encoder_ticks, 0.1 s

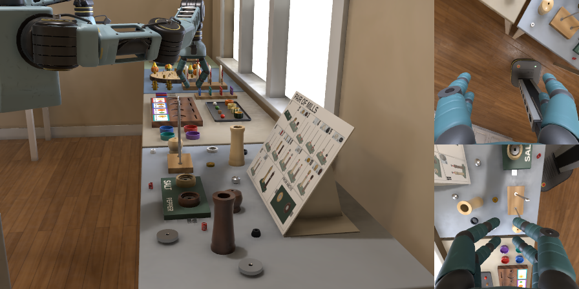R joints 86 0 -68 49 -107 104 78, 571 -14 277, -1 0 -100, -85 53 0, 20, tips 19 -18 131, 19 18 131, -19 17 131, -19 -18 131. L joints 136 78 -114 126 -71 101 -42, 359 298 341, 0 -1 -100, 0 -100 1, 112, tips 19 66 131, 19 -66 131, -19 -66 131, -19 66 131. Torso joints 753. Base. Camera -269 -1203 542, 59 75 -31, 79 -62 1
3031,2052,1271,2610,829,3232,2938,20,19,-18,131,19,18,131,-19,17,131,-19,-18,131,3595,2934,747,3480,1246,3198,1569,112,19,66,131,19,-66,131,-19,-66,131,-19,66,131,753,0,0,2048

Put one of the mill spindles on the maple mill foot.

3044,1958,1262,2534,823,3209,2952,20,19,-18,132,19,18,131,-19,18,131,-19,-18,131,3595,2940,747,3482,1244,3205,1566,112,19,66,131,19,-66,131,-19,-66,131,-19,66,131,753,0,0,2048
